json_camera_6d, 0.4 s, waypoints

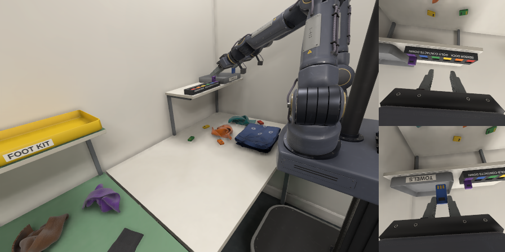R 299 -394 1129, -55 35 76, -67 35 -65, 27. L 148 -302 986, -55 34 76, -67 37 -65, 41. Base. Camera 563, -9 -91 -41
{"right": {"position": [0.299, -0.394, 1.129], "rotation": [0.496, 0.867, -0.045, -0.672, 0.350, -0.653], "gripper": 0.027}, "left": {"position": [0.148, -0.302, 0.986], "rotation": [0.500, 0.866, -0.025, -0.669, 0.368, -0.645], "gripper": 0.041}, "base": [0.000, 0.000, 0.000]}

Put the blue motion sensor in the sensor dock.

{"right": {"position": [0.192, -0.352, 1.069], "rotation": [0.496, 0.867, -0.046, -0.672, 0.350, -0.653], "gripper": 0.001}, "left": {"position": [0.067, -0.265, 0.907], "rotation": [0.501, 0.865, -0.025, -0.667, 0.368, -0.648], "gripper": 0.044}, "base": [0.000, 0.000, 0.000]}
